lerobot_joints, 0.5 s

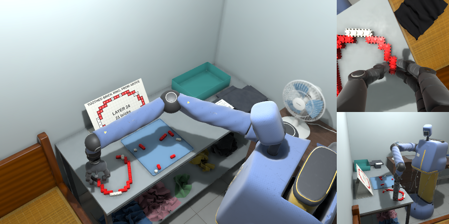R joints 99 -16 -111 59 -73 19 120, 813 324 817, 1 1 -100, 69 72 2, 16, tips 0 -20 177, 15 18 178, -15 19 178. Torso joints 595. Base. Camera -61 921 2320, 41 -59 -69, -80 -60 3
{"j1.pos": 99.2, "j2.pos": -15.5, "j3.pos": -111.3, "j4.pos": 58.7, "j5.pos": -72.9, "j6.pos": 19.1, "j7.pos": 119.6, "grip.pos": 10, "thumb_x.pos": 0.0, "thumb_y.pos": -20.0, "thumb_z.pos": 177.0, "index_x.pos": 15.2, "index_y.pos": 18.0, "index_z.pos": 178.0, "middle_x.pos": -15.2, "middle_y.pos": 18.6, "middle_z.pos": 177.9, "t1.pos": 595.4, "forward.pos": 0.0, "left.pos": 0.0, "turn_left.pos": 0.0}

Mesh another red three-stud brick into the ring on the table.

{"j1.pos": 98.9, "j2.pos": -15.5, "j3.pos": -111.4, "j4.pos": 58.6, "j5.pos": -72.8, "j6.pos": 18.9, "j7.pos": 119.6, "grip.pos": 1, "thumb_x.pos": 0.0, "thumb_y.pos": -17.3, "thumb_z.pos": 176.1, "index_x.pos": 15.2, "index_y.pos": 16.2, "index_z.pos": 177.5, "middle_x.pos": -15.2, "middle_y.pos": 16.7, "middle_z.pos": 177.3, "t1.pos": 595.4, "forward.pos": 0.0, "left.pos": 0.0, "turn_left.pos": 0.0}
